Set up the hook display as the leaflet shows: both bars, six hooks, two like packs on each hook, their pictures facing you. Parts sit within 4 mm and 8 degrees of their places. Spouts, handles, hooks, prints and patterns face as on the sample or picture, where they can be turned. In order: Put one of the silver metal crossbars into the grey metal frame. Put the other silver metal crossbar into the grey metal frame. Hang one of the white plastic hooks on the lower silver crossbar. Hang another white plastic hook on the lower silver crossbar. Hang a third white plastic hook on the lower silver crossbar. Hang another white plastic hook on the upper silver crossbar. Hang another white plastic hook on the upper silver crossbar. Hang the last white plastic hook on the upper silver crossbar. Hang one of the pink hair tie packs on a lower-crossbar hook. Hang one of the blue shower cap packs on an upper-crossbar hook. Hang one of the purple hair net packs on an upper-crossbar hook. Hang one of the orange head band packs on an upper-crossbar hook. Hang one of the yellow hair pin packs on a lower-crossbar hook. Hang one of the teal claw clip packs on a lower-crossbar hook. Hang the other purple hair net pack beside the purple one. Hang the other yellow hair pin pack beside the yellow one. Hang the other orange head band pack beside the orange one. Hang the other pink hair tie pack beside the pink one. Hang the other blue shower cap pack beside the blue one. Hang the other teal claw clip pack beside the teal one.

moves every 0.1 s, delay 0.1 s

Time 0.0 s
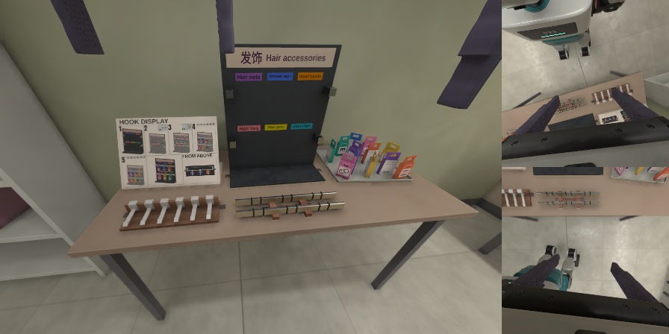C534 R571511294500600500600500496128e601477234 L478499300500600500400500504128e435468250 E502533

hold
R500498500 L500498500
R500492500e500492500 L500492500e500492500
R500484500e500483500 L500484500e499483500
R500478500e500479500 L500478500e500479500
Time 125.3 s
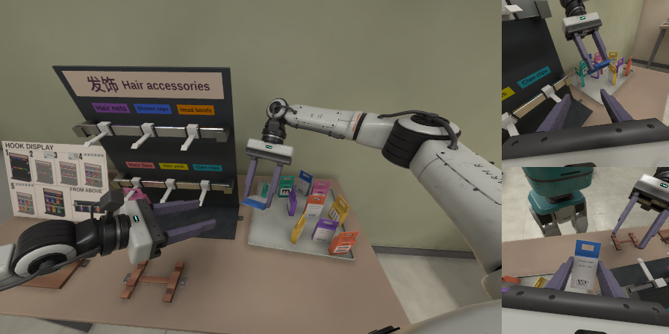C539 R504594327470573439410500544056e578540317 L474593319569546555562500422074e373555230 E482538

R481486494482528515500 L520492499501507497500
R483486496485526516500 L508497499500503499500
R487489497489521513500 L502499499
R491492498493514509500
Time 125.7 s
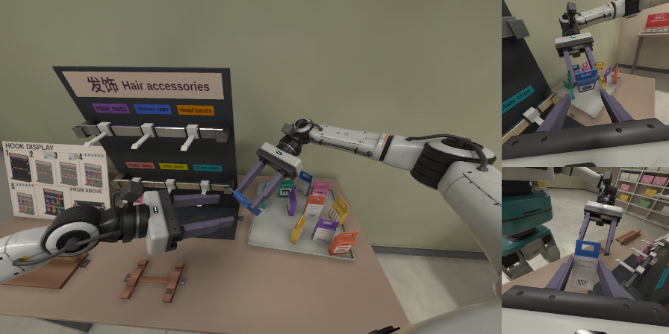C539 R495588324431545443437500577056e595548310 L484589319577542547552500415074e376556237 E482538

R495496499497507506500
hold
R499500500500501500500
R499500500500500500500
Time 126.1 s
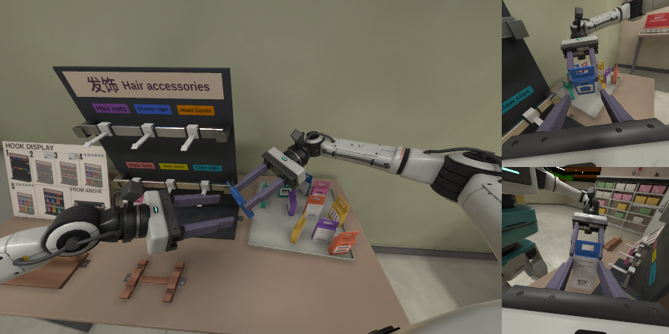C539 R493586324420534451448500585056e601551306 L484589319577542547552500415074e376556237 E482538

hold
hold
L503502502
L507504505
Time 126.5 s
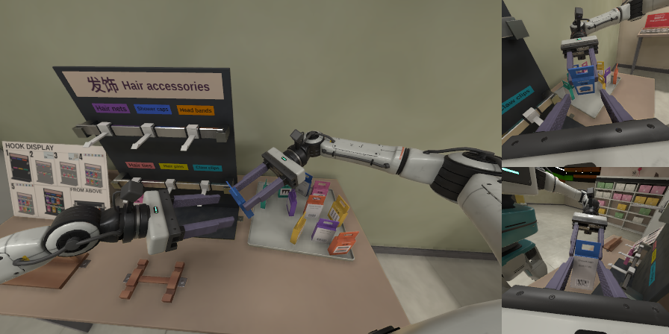C539 R493586324420534451448500585056e601551306 L484589319577542547552500415074e376556237 E482538

L514507508500501500500
L519511511
L521512512
L519511512
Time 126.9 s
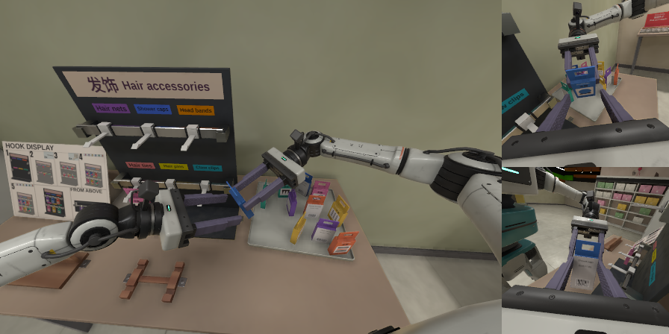C539 R493586324420534451448500585056e601551306 L490592322578542546551500414074e380558243 E482538

L514508509
L508505506500500500479e506500509
Re501496500 L504502503
hold
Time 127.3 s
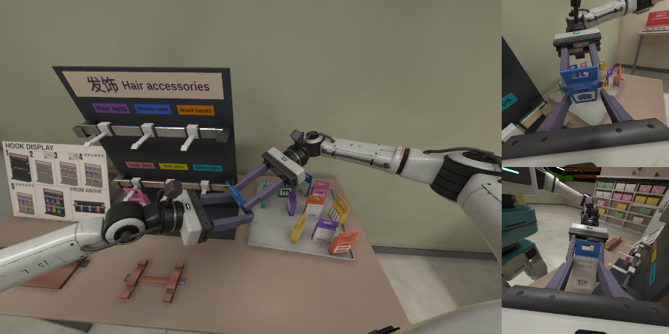C539 R493585324420534451448500585056e601551306 L496596326578542546551500414074e385561249 E482538

hold
hold
hold
R500500500500500500516
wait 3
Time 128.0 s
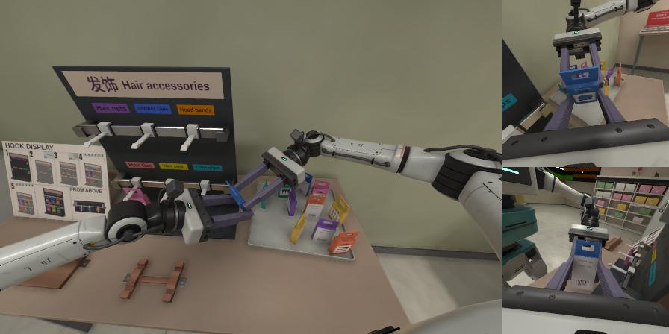C539 R493585324420534451448500585056e601550306 L497596327578542546551500414057e385560250 E482538

hold
hold
R501500501 L500500500
R506498503
R513495507
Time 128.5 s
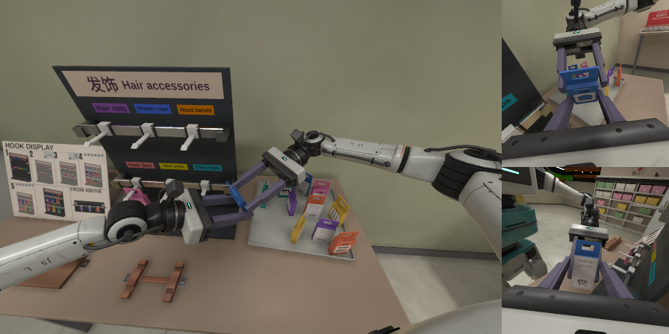C539 R493585324420534451448500585072e601550306 L497596327578542546551500414057e385560250 E482538

R523491515500501499500
R532490521501502498500 L499500500
R536498525503505495500 L496498500500498501500
R538509528506508489500 L490496501499495501500
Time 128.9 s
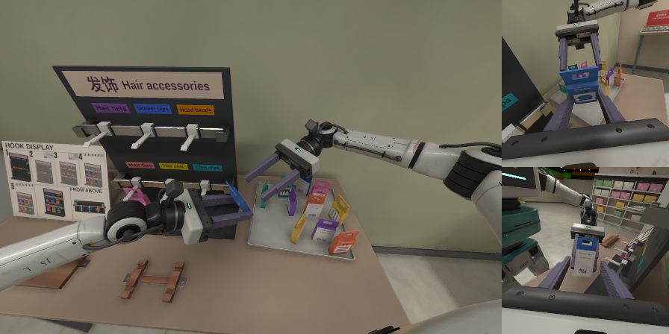C539 R505582331419537454450500587072e604548305 L496596326578542547552500414057e385560249 E482538

R540523531508514482500 L478492502498490503500
R542533534509518477500 L464488503497485505500
R545538536508520474500 L449483504495479505500
R546537536507520473500 L439480505493474506500
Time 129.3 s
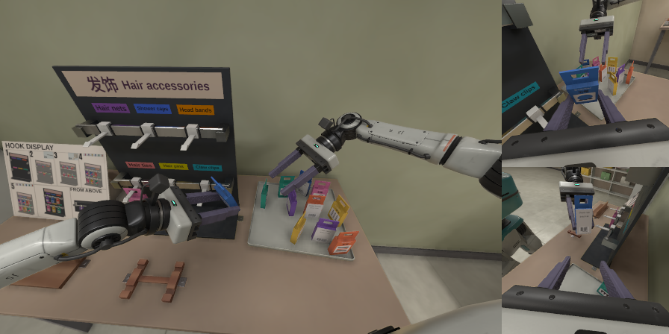C539 R523593346426564478471501596072e612543299 L484592328565548558567500425057e381560244 E482538

R540531530505517477500 L435478504492472506500e485481481
R531524523503514482500 L434477503492471505500e488477486
R519515514501509488500 L434478503492472504500e492478490
R509507507501504494500 L436479502491473503500
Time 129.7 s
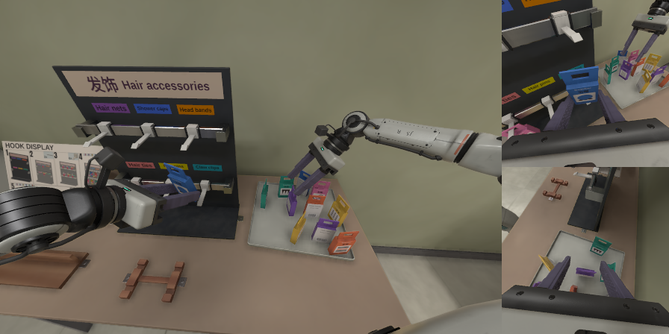C539 R539606358447585498496500600072e615540296 L455582329532560573592500460057e375553235 E482538

L446482500492477502500
L459486499493482502500
L475492500495489501500
L489496500498495501500
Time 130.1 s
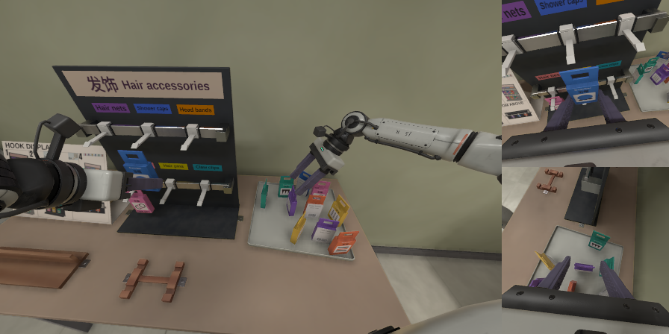C539 R541607359450587499498500600072e615539297 L433574329507568573600500491057e373546233 E482538

R500500500 L496499500
L500500500500500500500
hold
hold
R500504500 L500500504
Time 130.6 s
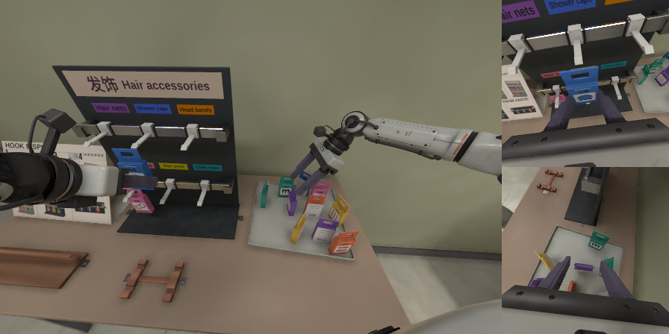C539 R541607359450587499498500600072e615539297 L431574329505569572600500493057e373545233 E482538

R500510500 L501499508
R499519500 L501499512
R499526500 L501498516
R499530501500501500500e496504504 L502496521
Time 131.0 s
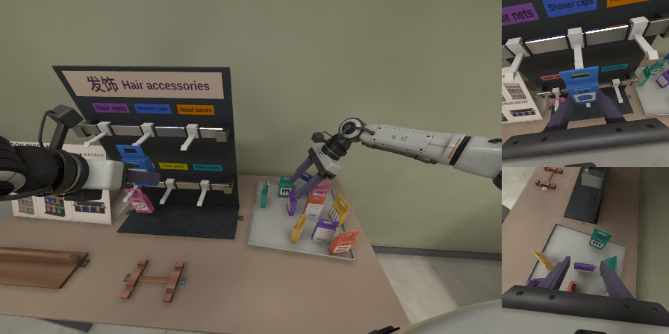C539 R540613359450587499498500600072e614541297 L432573333505569572600500493057e374545236 E482538

R500532501e496506503 L501496523
R500526501 L501497523
R500519499 L501499521
R500510500 L501500515
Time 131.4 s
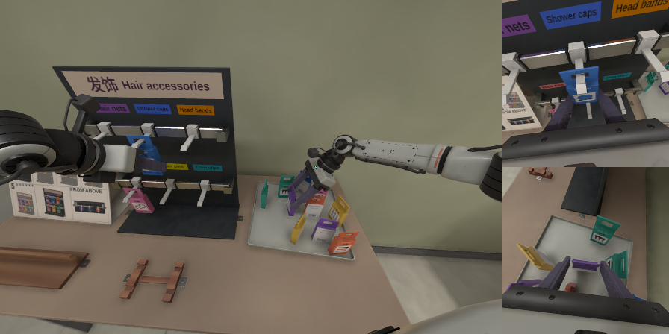C539 R540625359450586499498500600072e612544299 L432572343505570572600500493057e377545243 E482538

R500504500 L501501508
L500503503
L500505501
L500503500
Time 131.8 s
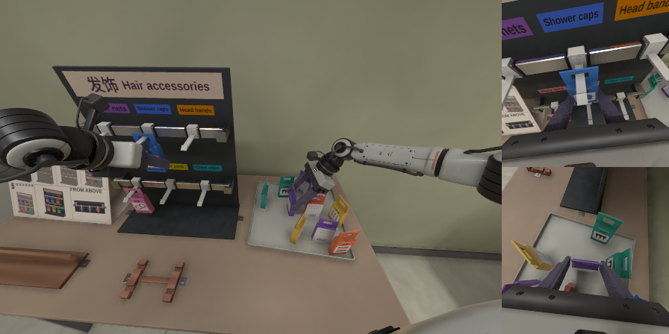C539 R540627359450586499499500600072e612545299 L433573347505569572600500493057e379545246 E482538

hold
hold
R500500500500500500480 L500500500500500499517
hold
L500500500500500500500
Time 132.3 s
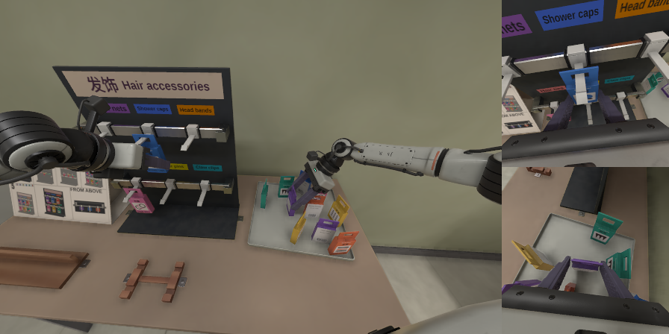C539 R540627359450587499499500600072e612545299 L433574347505569572600499493057e379546245 E482538

hold
hold
hold
R500496500 L500499497
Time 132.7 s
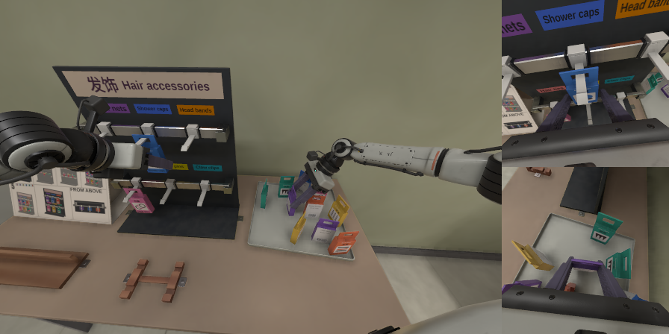C539 R540627359450587499499500600057e612545299 L433574347505569572600499493074e379546245 E482538

R500490500 L499498493
R500479500 L499495485
R500466500 L499492477e491493485
R500455500 L506493473501504500500
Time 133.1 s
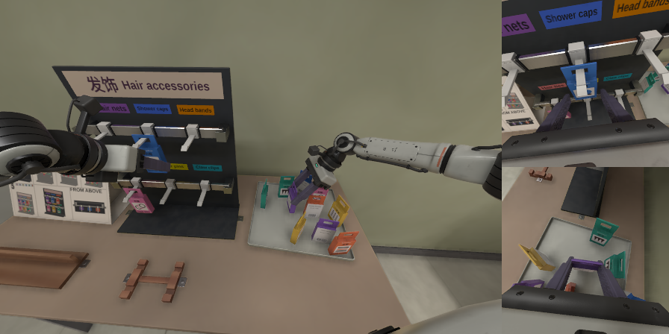C539 R540621359450586500499500600056e613544298 L432572342506569572600499493074e378545243 E482538

R499447499 L517499473503510500500
R495448496499499500500 L532508477505518499500
R487454491499496500500 L547515481506526498500
R476465483500492501500 L557519481508532497500
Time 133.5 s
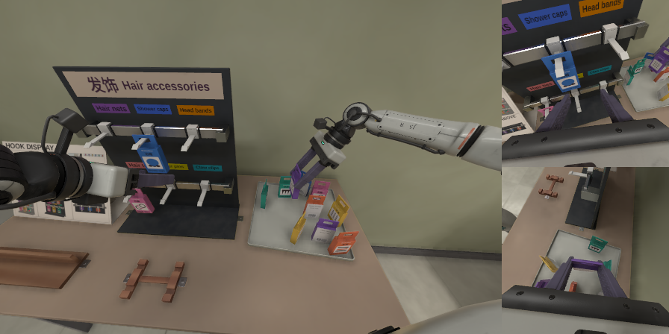C539 R539598358450587499498500600056e615538297 L443573331521565573596500473074e373546235 E482538

R464477474500488502500 L562521480509534495500e499516491
R455486467499486503500e487492511 L563521479508534494500
R449492463499484503500 L558520481507532494500
R447494462499483503500 L546516484505526494500
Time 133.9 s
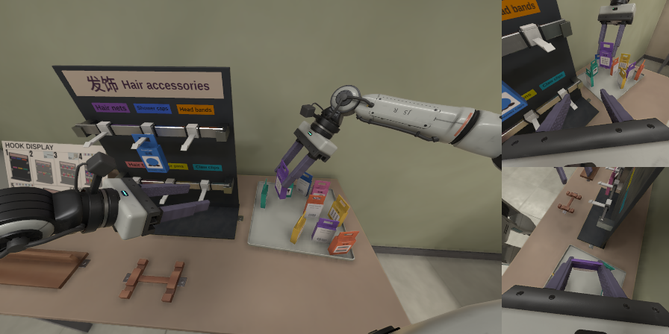C539 R522588345449585489479500598056e611533300 L470582322560553560571500429074e373553231 E482538

R447495461498483503500 L531510489503518495500
R452495463499484503500 L518505493502510497500
R460495469499486503500 L507503497501504499500
R471496478499490502500
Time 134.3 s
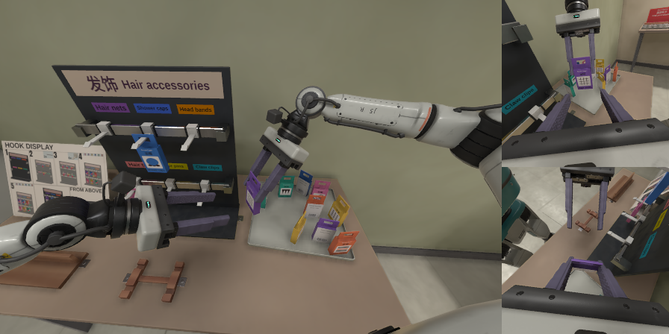C539 R499586329450583475455500589056e600532308 L482586317575547546552500415074e376558235 E482538

R483498487499495501500
R492499494499498501500
R498499498500499501500
hold
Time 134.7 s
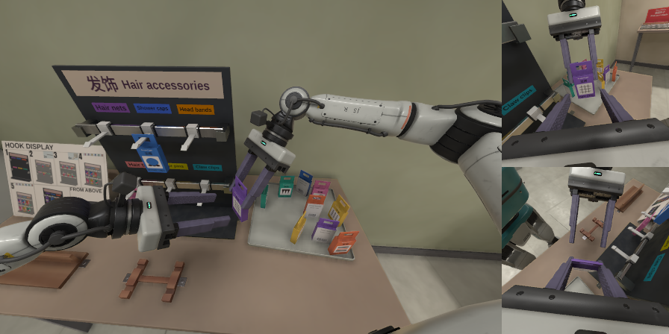C539 R492585324451582470448501586056e593532311 L482586317576547546552500415074e376558235 E482538

R500500500
hold
L502501501
L505503503
L510506506
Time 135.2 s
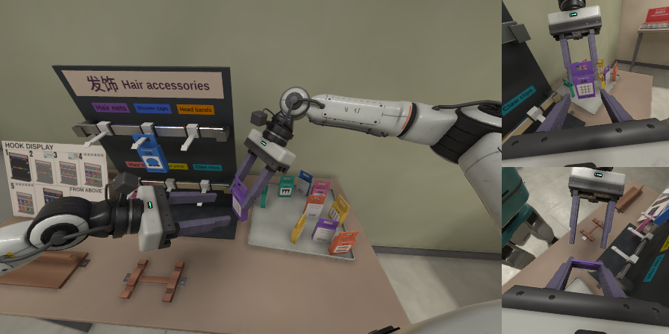C539 R492585324451582470448500585056e593532311 L483587318575547546552500415074e376558236 E482538

L516510509
L519512511
L520512512
L518510511
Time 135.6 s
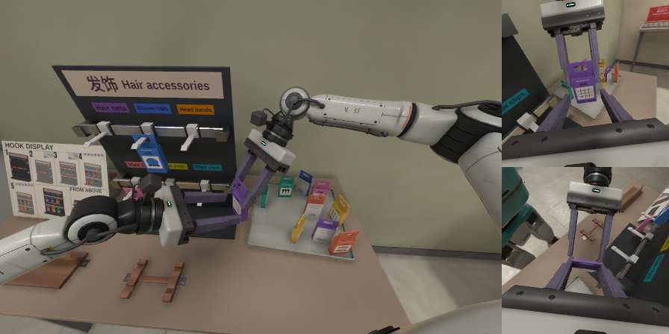C539 R492585324451582470448500585056e593532311 L490591322576547546552500415074e380561242 E482538

L512508507
L505504504500500500479
L502501501
hold
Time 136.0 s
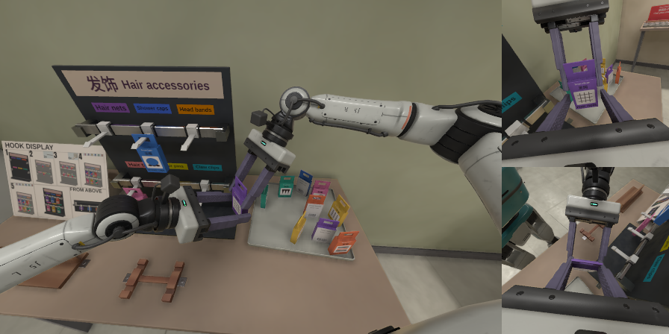C539 R492585324451582470448500585056e593532311 L494594325576547546552500414074e385564247 E482538

hold
hold
hold
R500500500500500500516
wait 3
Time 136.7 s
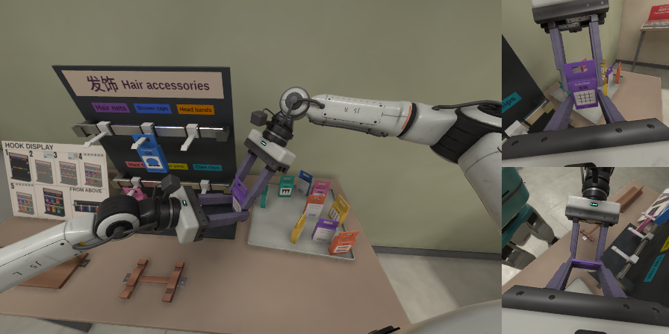C539 R492585324451582470448500585056e593532311 L494594325576547546552500415057e385564247 E482538

hold
hold
R502497501
R505492503
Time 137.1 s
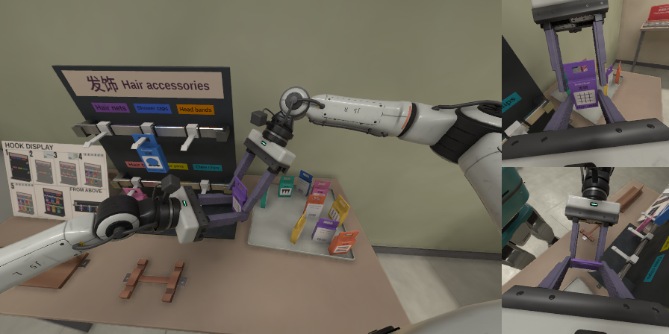C539 R493585324451582470448500585072e593532311 L494594325576547546552500414057e385564247 E482538

R511483507
R518473511
R527475512501497498500 L497499500500499500500
R534487510503491496500 L494498501500498500500
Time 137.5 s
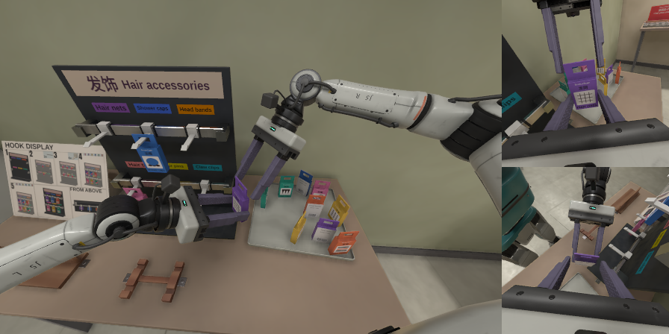C539 R499576327451582470447500585072e596530310 L494594325576547546552500415057e385564247 E482538

R542502508505486494500 L484496502500495499500
R551518506507481491500 L470493503500491499500e485493480
R557528505509477490500 L456489504501487499500e481491471
R560531504511475490500 L444486506502483499500e479492462
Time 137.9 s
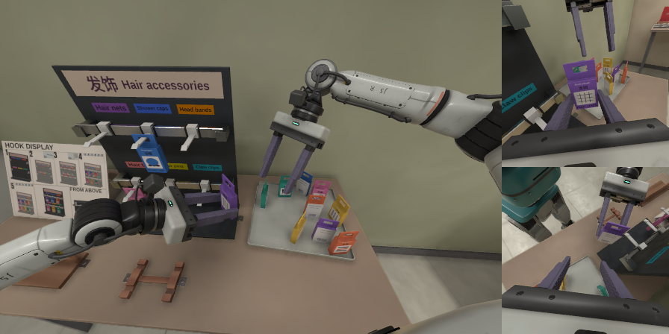C539 R519580331468589468428500570072e599529308 L484591326571546554561500421057e381563242 E482538

R560531499512474491500 L437484506502481498500e481492458
R558530492512474493500 L434483506502480498500e484491458
R557529486512475494500 L433484506501480499500e487489461
R555529480513476495500 L433484506502480499500e491488465
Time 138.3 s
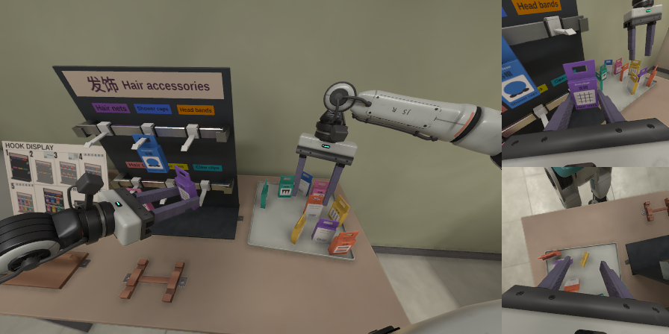C539 R546594329490597477407499537072e610532300 L456585328553543573581500442057e372559224 E482538

R551527477513477496500 L433484506502480499500e493488467
R547524477512479498500 L433484505502480499500e495488470
R538520482509482499500 L434484505502480500500
R526515487506487499500 L436484505502481500500
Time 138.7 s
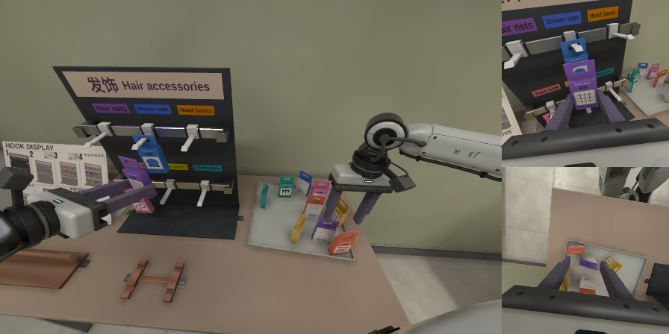C539 R568605319499600495400499504072e627537280 L426577331529540587595499469057e369554209 E482538

R515509493504493499500 L443487504502483500500
R507503497 L457491502501487500500
R502500499500499500500 L473494501501492500500
L487497501501496500500
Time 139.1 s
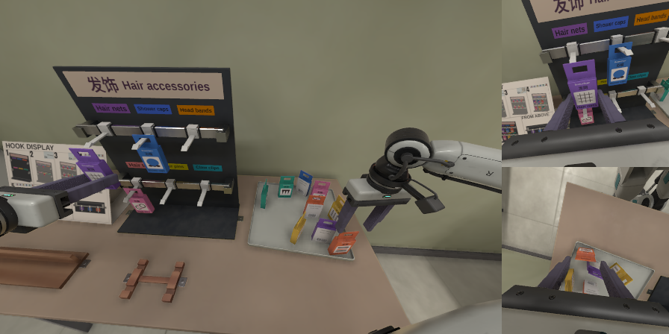C539 R574608316500600500400500494072e632540270 L404572332508538592600500491057e368550201 E482538

L495499501
hold
hold
hold
R500504500 L501501501500500501500
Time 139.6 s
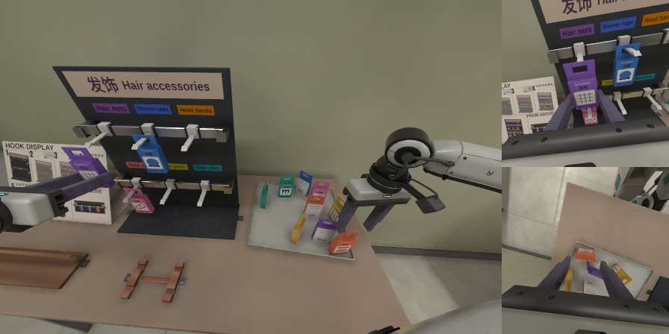C539 R574608316500600500400500493072e632540269 L401572332506537593600500493057e368550201 E482538

R500510500 L501502504
R500518500 L502500512
R500526500 L502497519
R500531500 L502495523
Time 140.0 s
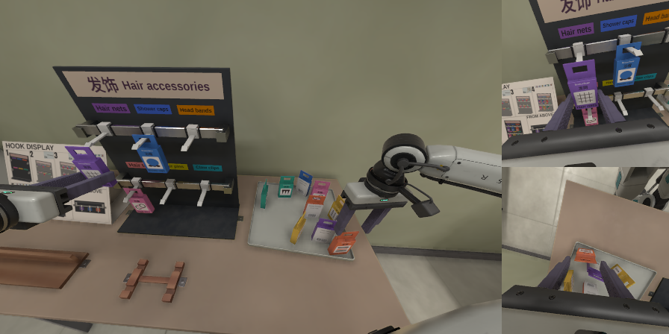C539 R574613316500600500400500493072e632540270 L402572335506537593600501493057e368552204 E482538

R499530500 L502495525e502505525
R499524500 L501496524
R500517500 L501498521
R500508500 L501501513
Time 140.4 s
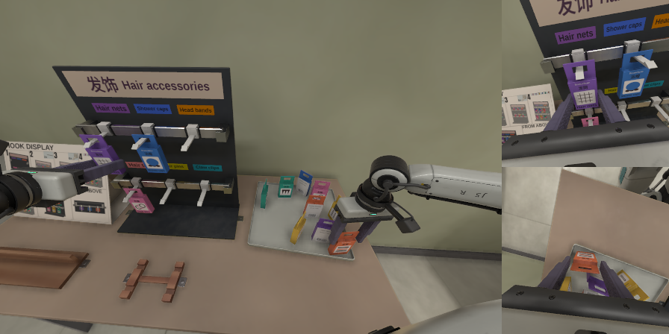C539 R573625316500600500400500494072e631541272 L403570345506537593600501493057e369554214 E482538

R500502500 L500503506
L500503502
L500504501
L500503500
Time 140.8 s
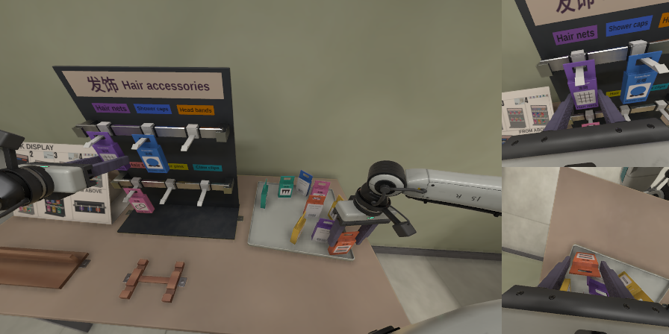C539 R573628316500600500400500494072e631541272 L403571349506537593600501493057e370556218 E482538

R500500500
hold
hold
R500500500500500500480 L500499500500500500517
hold
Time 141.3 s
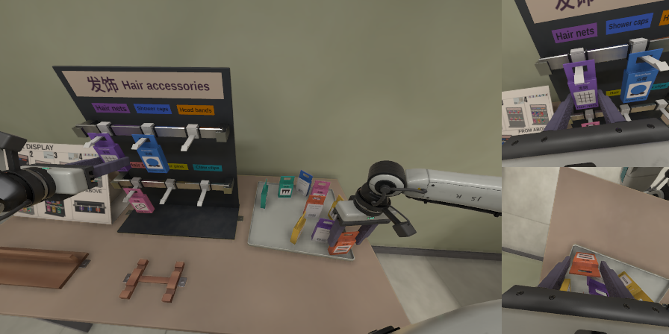C539 R573628316500600500400500494072e631541272 L403571349506537593600501493057e370556218 E482538

L500500500
hold
hold
hold
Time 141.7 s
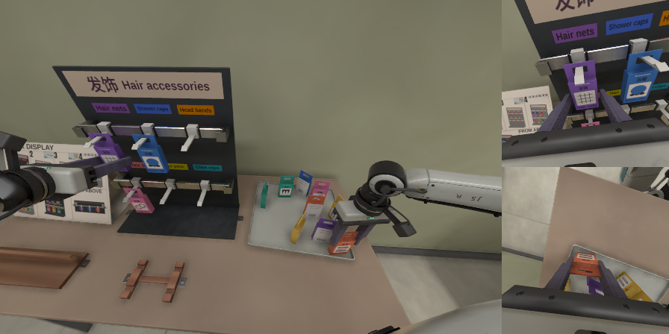C539 R573628316500600500400500494057e631541272 L403571349506537593600501493074e370556218 E482538

R500497500 L500500497
R500491500 L500499493
R500479500 L499497485
R500466500 L499496475
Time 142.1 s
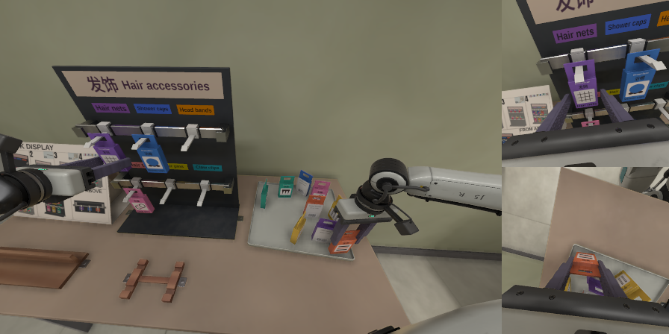C539 R573625316500600500400500494057e631541272 L403571347506537593600501493074e370556217 E482538

R500455499 L505497471499502500500
R500447500 L517499473498505500500
R495448501499503500500 L532502479495509501500
R486455501499507500500 L548506485493513501500
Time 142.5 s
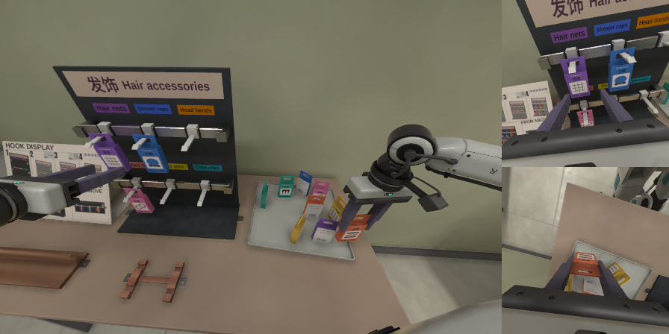C539 R573604316500600500400500494057e632539269 L408570335511539591599501488074e368552207 E482538

R472465503498513500500 L560509489491517501500e501501520
R457477505498521500500e476484543 L565511490491519502500e504501531
R445487507498526500500e468481548 L567511490491519503500e505503535
R439492507498530501500e461482548 L567511488491519504500
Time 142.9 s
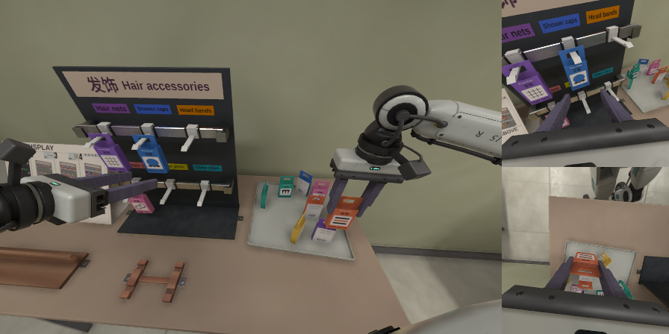C539 R558590318500600498402501519057e626535282 L434574330531551580593501463074e369552214 E482538

R435495507498532502500 L567510488491519505500
R435496507498532502500 L567510488491519505500
R436496507498531502500 L566510488492519505500
R439496507499529503500 L565510488493519506500
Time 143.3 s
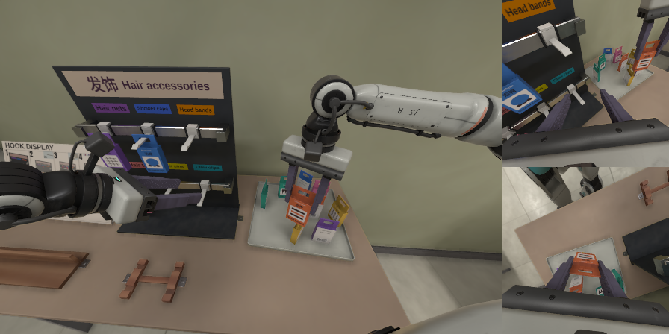C539 R530587321498600495422501562057e606528303 L465579325548564560578500438074e375554235 E482538

R449497506499524503500 L563510488493518507500e531494550
R463498505500518503500 L559508488494517506500
R478499503500512502500 L549507490495515505500
R491499502 L535505493497511504500
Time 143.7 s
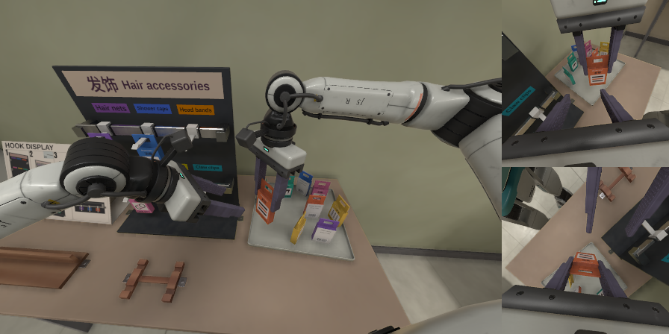C539 R510586323494600495446501584057e589524312 L492583319555574539559500419074e389552257 E482538

R498500501 L520503496499506502500
L508501499
L502500500500500500500
hold
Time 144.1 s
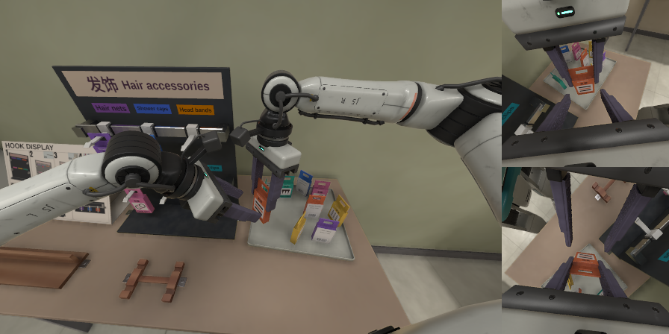C539 R509586323493600495448500585057e587524313 L499584318555577534552500414074e396551264 E482538

hold
L502503501
L505507503
L509513506
